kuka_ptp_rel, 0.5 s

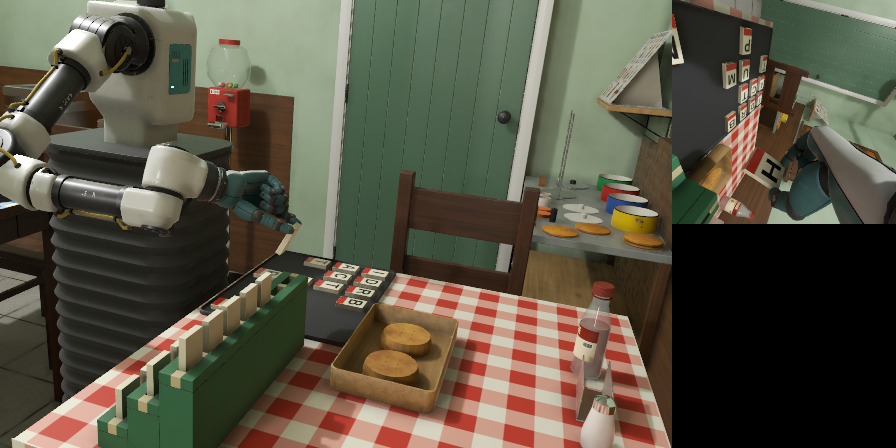R joints -6 53 100 -65 42 34, 480 -280 197, 91 11 -41, -13 99 -2, 19, tips 14 23 124, 15 68 125, 6 45 63, -10 43 56, -22 42 51. Torso joints 340. Base. Camera 853 -1178 498, -29 91 -29, 94 33 7

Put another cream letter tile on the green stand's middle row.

PTP_REL {A1 -11.48, A2 2.66, A3 -1.47, A4 30.63, A5 -6.05, A6 -37.64}
GRIP(3.2)
